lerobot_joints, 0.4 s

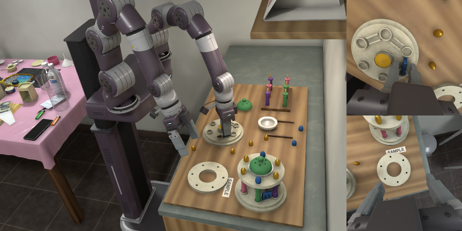R joints 22 -4 33 131 1 -4 -20, 348 -306 197, 37 -15 -92, -7 -99 13, 94. L joints -35 47 18 86 0 29 65, 418 -64 69, 0 0 -100, 50 -86 0, 24. Torso joints 805. Base. Camera 673 -1109 944, -34 74 -58, 94 31 -14
{"right_j1.pos": 22.0, "right_j2.pos": -3.6, "right_j3.pos": 33.4, "right_j4.pos": 131.2, "right_j5.pos": 0.6, "right_j6.pos": -4.4, "right_j7.pos": -20.1, "right_grip.pos": 100, "left_j1.pos": -35.2, "left_j2.pos": 47.2, "left_j3.pos": 17.6, "left_j4.pos": 86.2, "left_j5.pos": 0.2, "left_j6.pos": 29.1, "left_j7.pos": 65.2, "left_grip.pos": 25, "t1.pos": 805.0, "forward.pos": 0.0, "left.pos": 0.0, "turn_left.pos": 0.0}

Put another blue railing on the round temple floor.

{"right_j1.pos": 21.9, "right_j2.pos": -3.7, "right_j3.pos": 33.4, "right_j4.pos": 131.2, "right_j5.pos": 1.1, "right_j6.pos": -4.4, "right_j7.pos": -20.6, "right_grip.pos": 100, "left_j1.pos": -30.3, "left_j2.pos": 36.1, "left_j3.pos": 20.2, "left_j4.pos": 97.1, "left_j5.pos": 0.3, "left_j6.pos": 26.6, "left_j7.pos": 66.6, "left_grip.pos": 25, "t1.pos": 804.9, "forward.pos": 0.0, "left.pos": 0.1, "turn_left.pos": 0.0}
